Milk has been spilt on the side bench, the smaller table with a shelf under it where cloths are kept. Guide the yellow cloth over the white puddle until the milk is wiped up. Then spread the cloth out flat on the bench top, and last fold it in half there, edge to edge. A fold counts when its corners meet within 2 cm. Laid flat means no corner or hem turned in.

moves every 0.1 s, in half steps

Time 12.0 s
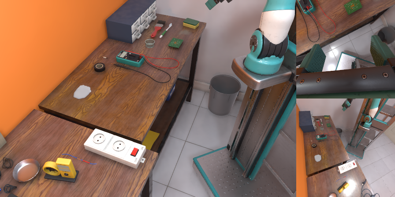C544 R580634548455580540566500575094e613545471

hold
hold
R488498482500496500497
R473494462499490498494
R458492439496482497500
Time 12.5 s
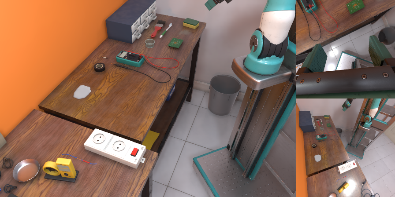C544 R577633544454580538563499577088e612544468

R448490424496476497497
R437488404497470499500
R434488395497466499497
R434488390497464499500
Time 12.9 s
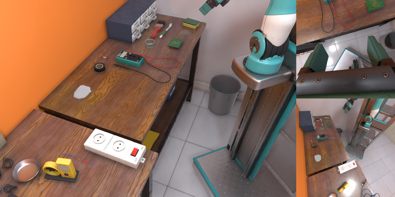C544 R565631526449582527547500588082e613543457

R436488389499460498496
R439488387499458498500
R443488385497458499500
R445488382497456499500
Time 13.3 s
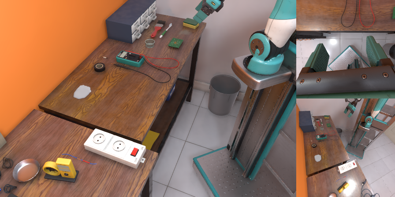C544 R552629503445583511520500598078e618544447

R447490381497454499494
R453490380496454502500
R456490376496454502497
R464490374497454504500
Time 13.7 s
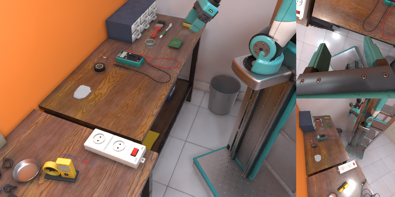C544 R543627478444583492488502599069e624544446

R467490375497456506497
R475490377495460507500
R479490382495464507497
R483490393496468509500
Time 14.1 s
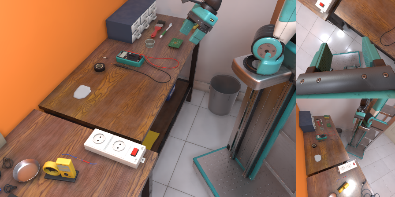C544 R537625453446580474460503592063e627544450

R487490412494474510497
R493492436495482507500
R496496459496490505500
R499498480
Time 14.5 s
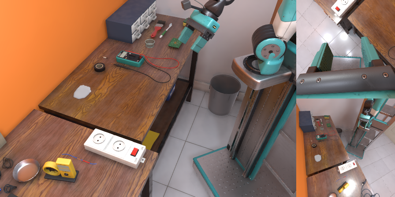C544 R536623438446576465448503585060e627544453

R499500494498498501500
hold
hold
hold
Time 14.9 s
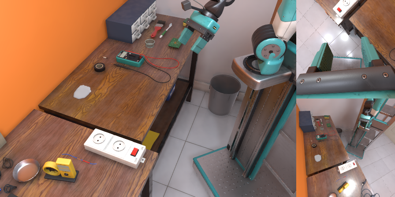C544 R536623438446576464447503585060e627544453

hold
R500502500
R500508500e500510500
R500516500e500518500
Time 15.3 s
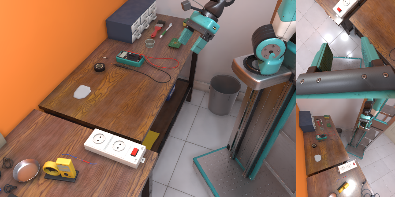C544 R535624438446576464447503585060e626545453

R500524500e502526499
R500528500e500530500
R500536500e500538500
R500542500e500542500
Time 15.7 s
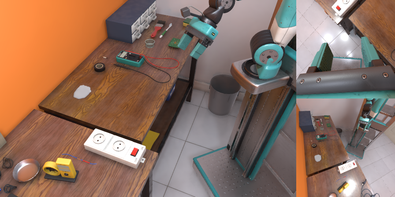C544 R535630438446576464447503585060e626551453

R500548500e498544501
R500554500e492544502
R500550500e494542501
R500548500e498542501
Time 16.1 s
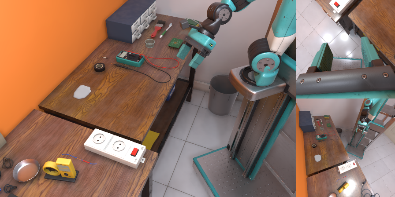C544 R535639438446576464447503585060e625560453

R502542499e500544500
R500542500e500544500
R500540500e500542500
R500540500e500542500
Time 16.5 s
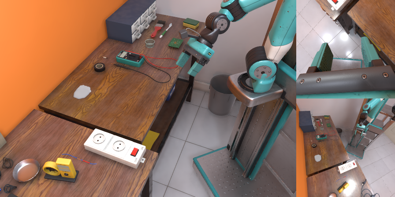C544 R535649438446576464447503585060e625569453

R500542500e500542500
R500540500e500542500
R500542500e498542501
R500542500e500542500
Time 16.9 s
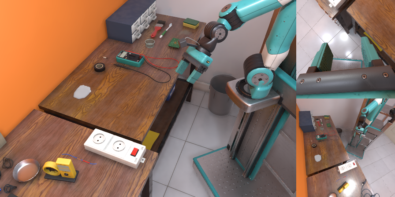C544 R535658438446576464447503585060e625577453

R500542500e500542500
R500542500e502544499
R500544500e500544500
R500542500e500544500
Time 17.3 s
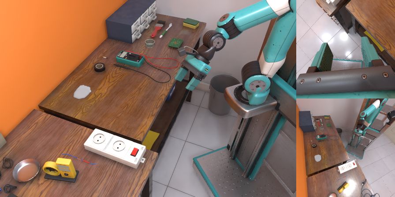C544 R535666438446576464447503585060e625586453

R500542500e500542500
R500540500e502542499
R500540500e502542499
R502540499e502542499
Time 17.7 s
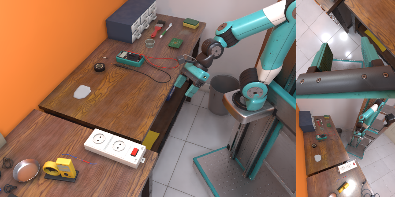C544 R535676438446576464447503585060e625595453

R502540499e500540500
R500542500e498540501
R500540500e498542501
R500540500e500542500
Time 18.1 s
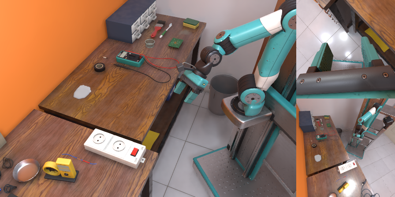C544 R536685438446576464447503585060e625604453

R500542500e500542500
R500542500e500544500
R500542500e500544500
R500542500e498542501
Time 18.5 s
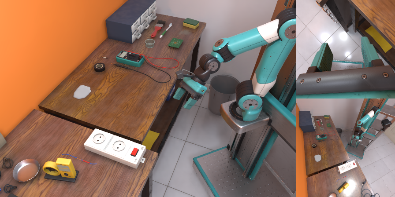C544 R536692438446576464447503585060e626613453

R500542500e500542500
R500540500e500542500
R500542500e498542501
R500542500e498542501
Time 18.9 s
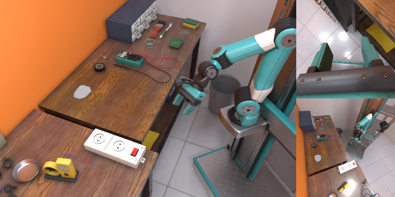C544 R535702438446576464447503585060e625621453

R500544500e500544500
R500542500e502544499
R500540500e500542500
R500540500e500542500
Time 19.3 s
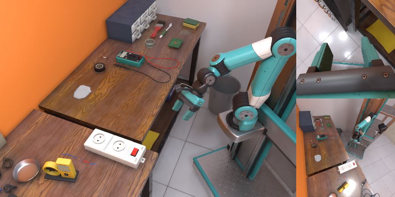C544 R535711438446576464447503585060e626630453

R500542500e500542500
R500542500e500544500
R500536500e504544500
R500530500e508544498
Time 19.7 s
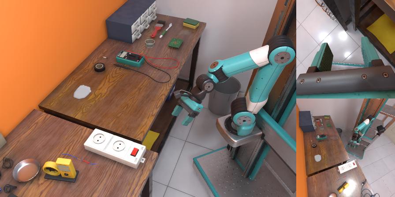C544 R535720438446576464447503585060e626639453

R500522500e506532499
R500516500e502520499
R502510499e498508501
Re498502501
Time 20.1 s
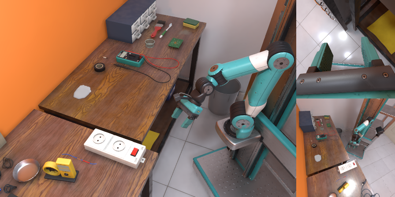C544 R535723438446576464447503585060e627644453

R500502500
hold
hold
hold
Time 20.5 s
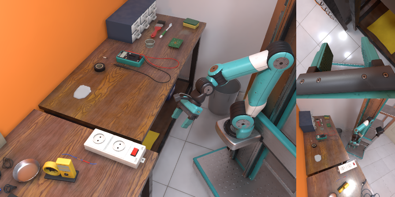C544 R535723438446576464447503585060e627644453

R500502500
R500508500e500510500
R500518500e500520500
R500526500e502528499
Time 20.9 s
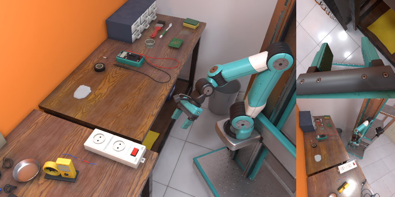C544 R535725438446576464447503585060e626646453

R500536500e500536500
R500544500e498542501
R500554500e494544501
R502552499e494542501
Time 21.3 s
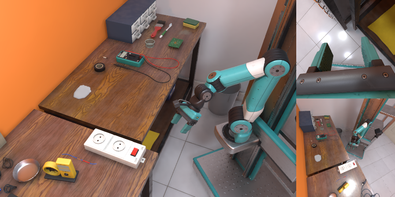C544 R535734438446576464447503585060e626654453

R502546499e496540502
R500542500e498542501
R500542500e498542501
R500542500e500542500
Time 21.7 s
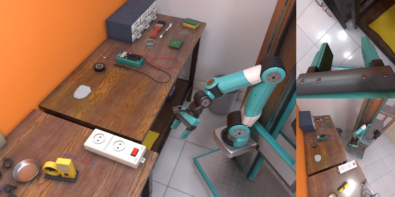C544 R536743438446576464447503585060e625662453

R500542500e500542500
R500540500e500544500
R500542500e500544500
R500542500e500544500
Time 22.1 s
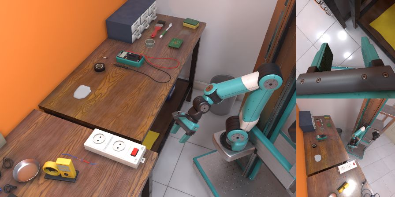C544 R536751438446576463447503585060e625671453

R500542500e500544500
R500544500e500544500
R500546500e498544501
R500544500e500544500
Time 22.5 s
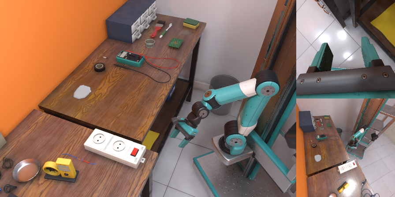C544 R536761438446576464447503585060e625680453

R500542500e500544500
R500542500e500544500
R500544500e498544501
R500542500e500544500
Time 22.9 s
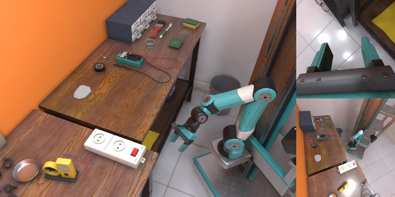C544 R535770438446576464447503585060e625689453

R500542500e500544500
R500540500e500542500
R500540500e500542500
R500540500e500542500
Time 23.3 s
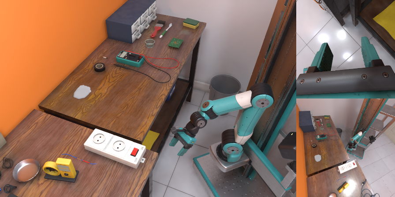C544 R535779438446576464447503585060e625698453

R500542500e500542500
R500542500e502544499
R500532500e508544498
R500522500e508534498
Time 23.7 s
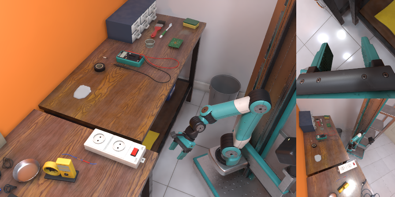C544 R535787438446576464447503585060e626707453

R500512500e504520500
R500504500
hold
hold
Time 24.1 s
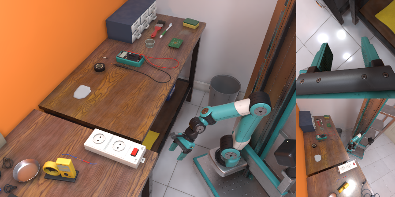C544 R535788438446576464447503585060e627710453

hold
hold
R484512504501500497500
R467524511
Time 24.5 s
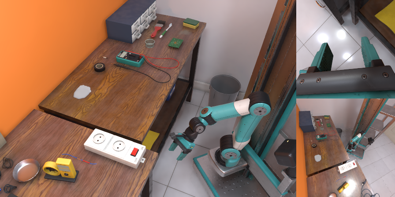C544 R535788438446576464447503585060e625709453

R446538518504502498500
R433548523504504498500
R421558527504506498500
R416562529503508501500
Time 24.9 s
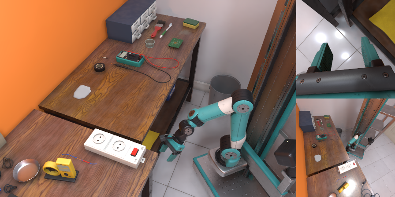C544 R523797441447578466448503586060e605709457

R411564530503508501500
R410566530503508501500
R410568530501510502500
R411568530501510502505
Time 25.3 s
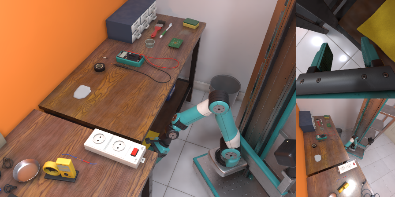C544 R505810448446578470453501588060e580715461

R414566530501510502500
R416566529501510502497
R429556525500510504500
R441546521500508504500
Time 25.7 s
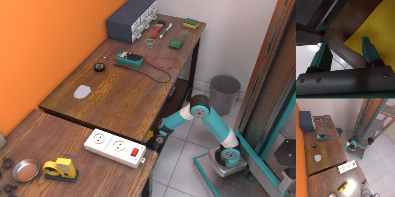C544 R486826454442578475460500592062e562726465

R458532516499506503500
R473522510
R487510505
hold
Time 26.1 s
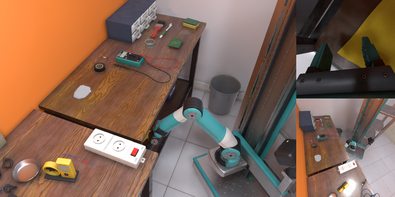C544 R479831456441577476462500593062e556731466

hold
hold
R502518499500500500497
R503536501500500500493
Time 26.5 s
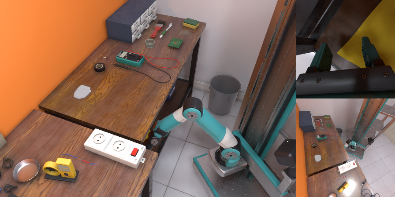C544 R479832456441577476463500593059e555732466

R503550501
R503556501500500500497
R503556501
R503552501
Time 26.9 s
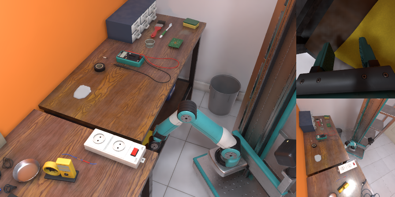C544 R480842456441577476463500593052e549738468

R501540502
R500528500
R500514500
R502506499500500500497
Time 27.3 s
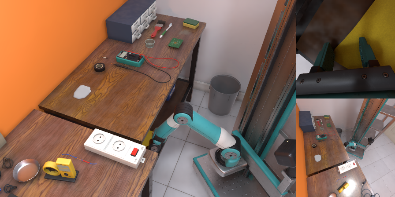C544 R480849457441577476463500593052e545742469

R502504499500502500496
hold
R502504499500500500500
hold
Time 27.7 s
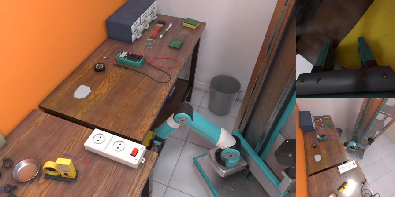C544 R480849457440577476463500593048e545742469

hold
hold
R500504500502500499505
hold
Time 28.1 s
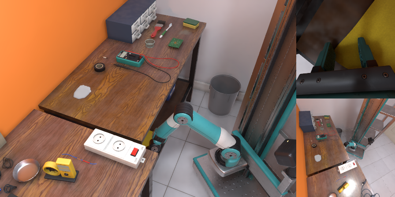C544 R480849457440577476463500593048e545742469

hold
R502504499499500498490
R502504499499500498490
R500504500500500500490
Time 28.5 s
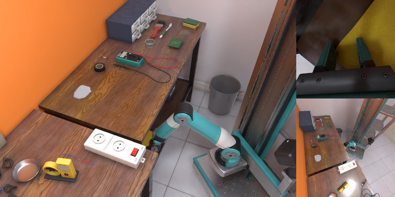C544 R480849457441577476463500593043e545742469

R500504500500500500490
R500504500500500500491
hold
hold
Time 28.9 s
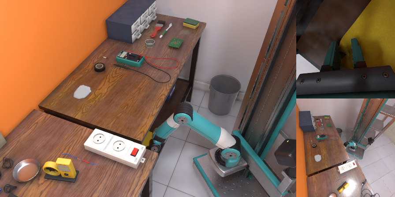C544 R480849457440577476463500593025e545742469

hold
R502504499500500500490
R502504499500500500490
R502504499500500500492
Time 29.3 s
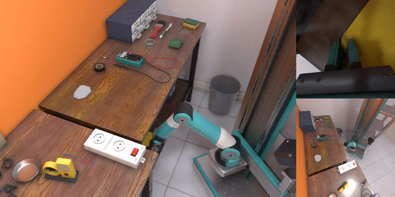C544 R480849457440576476463500593015e545742469

R500506500501500497493
R500506500501500497495
R502504499
R502504499500500500500
